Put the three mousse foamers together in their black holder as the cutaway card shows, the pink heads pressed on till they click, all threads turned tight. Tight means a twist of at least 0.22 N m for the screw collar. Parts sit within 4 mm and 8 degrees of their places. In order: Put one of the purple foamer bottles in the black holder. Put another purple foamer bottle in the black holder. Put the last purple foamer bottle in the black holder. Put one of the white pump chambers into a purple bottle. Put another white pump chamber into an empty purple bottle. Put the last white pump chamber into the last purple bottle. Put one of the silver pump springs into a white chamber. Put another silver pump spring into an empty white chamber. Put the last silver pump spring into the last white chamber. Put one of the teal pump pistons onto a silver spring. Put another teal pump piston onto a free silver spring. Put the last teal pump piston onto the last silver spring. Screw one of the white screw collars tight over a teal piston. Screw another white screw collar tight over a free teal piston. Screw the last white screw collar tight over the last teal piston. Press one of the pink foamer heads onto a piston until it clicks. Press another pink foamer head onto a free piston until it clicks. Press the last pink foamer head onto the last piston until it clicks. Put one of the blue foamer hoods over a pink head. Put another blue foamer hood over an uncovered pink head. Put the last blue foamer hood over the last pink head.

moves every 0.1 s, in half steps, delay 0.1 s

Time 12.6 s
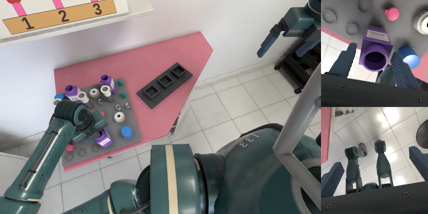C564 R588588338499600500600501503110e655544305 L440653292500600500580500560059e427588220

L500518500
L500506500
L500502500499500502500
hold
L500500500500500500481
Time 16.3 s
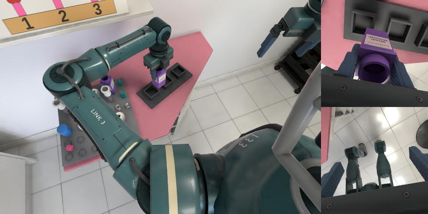C564 R588588338499600500600501503110e655544305 L500638360500600499575501566045e450578310

L572510580
L570512579501498498500e594506555
L567512576
L556518565502498501500
L541526548
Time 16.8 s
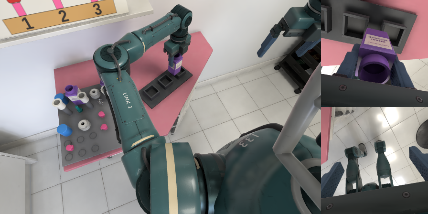C564 R588588338499600500600501503110e655544305 L517641379501600499574500567045e470580322

L520522529
L504516511
hold
L497502500
hold
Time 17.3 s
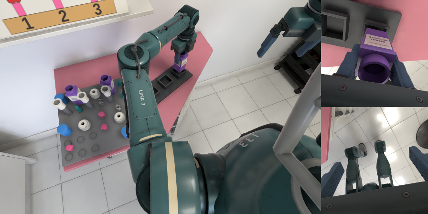C564 R588588338499600500600501503110e655544305 L523646385500600499574501568045e480583325

hold
hold
hold
L498500499
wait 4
L500504500
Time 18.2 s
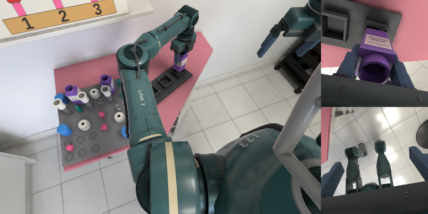C564 R588588338499600500600501503110e655544305 L523646385500600499574501568045e480583325

L500508500498502499500
L500512500
L500512500
L500510500
L500510500
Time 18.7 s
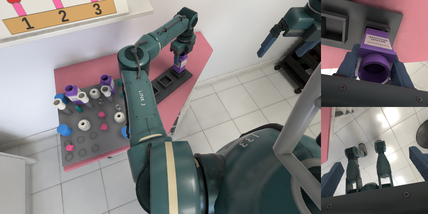C564 R588588338499600500600501503110e655544305 L523648385500600499574501567045e480584325

L500510500
L500510500
L500510500
L500510500
L500510500
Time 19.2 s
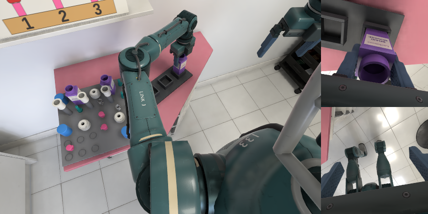C564 R588588338499600500600501503110e655544305 L522651385500600499574501567045e481586325

L501510498
L501512498
L500512500
L499510502
L500508500
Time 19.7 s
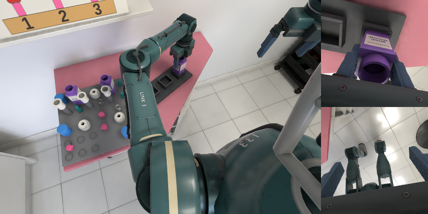C564 R588588338499600500600501503110e655544305 L523654385500600499574501567045e481587325

L500510500
L500510500
L500510500
L500510500
hold
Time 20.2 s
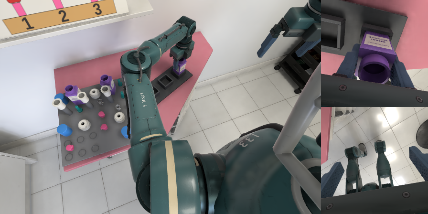C564 R588588338499600500600501503110e655544305 L523656385500600499574501567045e481589325

hold
L500500500
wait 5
L500500500501500498514
hold
hold
